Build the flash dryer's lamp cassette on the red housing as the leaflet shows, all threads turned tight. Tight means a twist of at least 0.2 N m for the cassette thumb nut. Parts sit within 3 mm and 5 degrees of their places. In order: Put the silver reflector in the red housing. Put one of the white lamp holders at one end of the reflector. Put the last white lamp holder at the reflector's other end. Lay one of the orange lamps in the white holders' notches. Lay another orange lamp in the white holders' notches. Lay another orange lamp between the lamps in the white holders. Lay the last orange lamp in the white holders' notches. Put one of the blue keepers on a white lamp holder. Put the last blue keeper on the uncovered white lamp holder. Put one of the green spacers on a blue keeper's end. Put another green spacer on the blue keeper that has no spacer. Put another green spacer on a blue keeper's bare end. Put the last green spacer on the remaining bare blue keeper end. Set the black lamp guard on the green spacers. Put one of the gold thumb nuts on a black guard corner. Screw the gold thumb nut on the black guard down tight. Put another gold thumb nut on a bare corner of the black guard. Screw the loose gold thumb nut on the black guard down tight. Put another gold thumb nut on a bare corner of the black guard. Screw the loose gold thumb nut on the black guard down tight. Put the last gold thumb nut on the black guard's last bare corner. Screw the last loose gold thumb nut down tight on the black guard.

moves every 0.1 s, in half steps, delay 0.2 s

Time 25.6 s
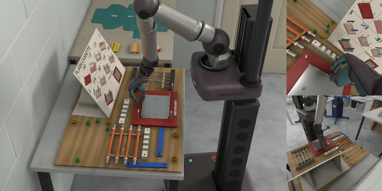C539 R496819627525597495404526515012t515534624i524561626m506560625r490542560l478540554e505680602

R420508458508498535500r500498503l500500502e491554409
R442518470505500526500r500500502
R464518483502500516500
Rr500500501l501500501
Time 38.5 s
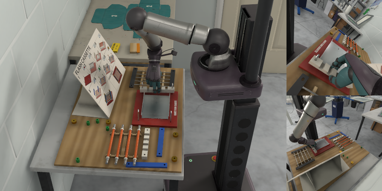C539 R519825653503600498489498401019t515529624i524563626m506563625r490543556l478542551e496709628

R500510500
R502508499
hold
hold
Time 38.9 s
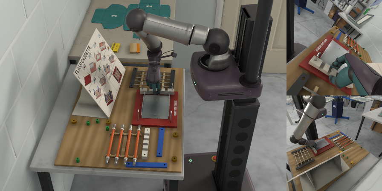C539 R519827653503600498489498401019t515529624i524563626m506563625r490543556l478542551e496711629

hold
R502500499t502520493m500490495
Rt501509498i499495499m500495498
Rt500499500i500501500m500501500
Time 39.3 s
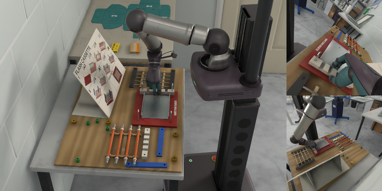C539 R519828653503600498489498401019t515529624i524563626m506563625r490543556l478542551e496711629

Rt500498500i500503500m500503500
Rt500497500i500505500m500505500
Rt500494500i500510500m500507500r500499502l500499501
Ri500509499r500498506l501498505
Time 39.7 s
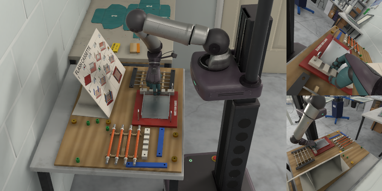C539 R519828653503600498489498401023t515527624i524563626m506564625r490543556l478542551e496711629

Rt500498500i500507499m500504500r500499504l501497505
Ri500501500m500503500r501497504l501499505
R502486499i500498500r501498504l500500503
R502468499l500500503
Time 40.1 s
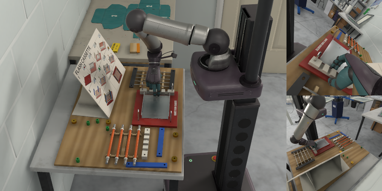C539 R519828653503600498489498401036t515522624i524573625m506571625r490541560l478540555e496711629

R498452484502492501500i500498500m500499500r500500502
R495446458502482501500r500500502
R492456440502472501500l501500501
R491470436502466499500r499501501
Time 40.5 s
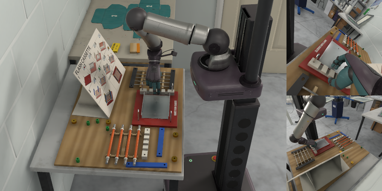C539 R519824653503600498490498401035t515522624i524571625m506572625r491539564l478539559e496708628

R490482434502460499500r499501501
R490490432502456501500
R490492426502452501500
R488494420502452501500e508482396
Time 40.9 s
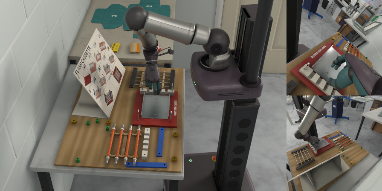C539 R517818643503600500508500400034t515522624i524571625m506571625r490540566l479539560e496701615

R487496410502452501500
R486498404503452503500
R486500398503452503500
R484500399503452503500
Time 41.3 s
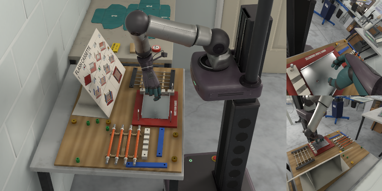C539 R515817630502600502535502406034t515522624i524571625m506571625r490540566l479539560e497698598

R484500397503452503500
R484500397501452504500
R483500395501452504500
R486500396501452504500
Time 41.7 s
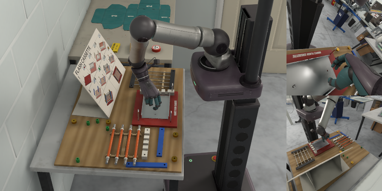C539 R512818613499600504560504420034t515522624i524571625m506571625r490540566l479539560e503694580

R486500398501452504500
R485500400501452504500
R484502407501452504500
R486502413501452504500
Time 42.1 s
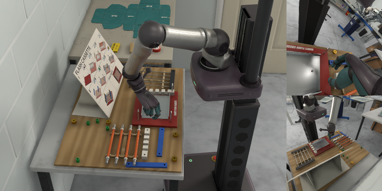C539 R509818595495600505580506440034t515522624i524571625m506571625r490540566l479539560e511691565

R488502420499452502500
R490502428499452502500
R490504434499458502500
R491506436499466504500
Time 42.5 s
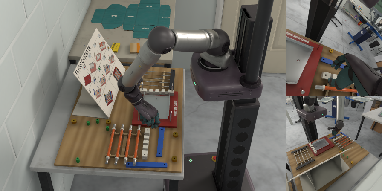C539 R506818579492600504593508465034t515522624i524571625m506571625r490540566l479539560e519691554

R492510440501476502500
R492514448501482502500
R496514464
hold
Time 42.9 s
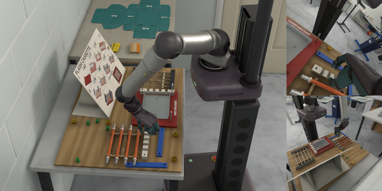C539 R504819568490600502598510485034t515522624i524571625m506571625r490540566l479539560e525692547

R500502494498498501500
hold
hold
hold
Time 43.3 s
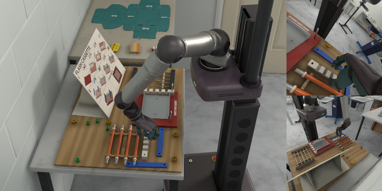C539 R503821563490599501599510490034t515522624i524571625m506571625r490540566l479539560e526694545

hold
hold
R501498504
R502498506
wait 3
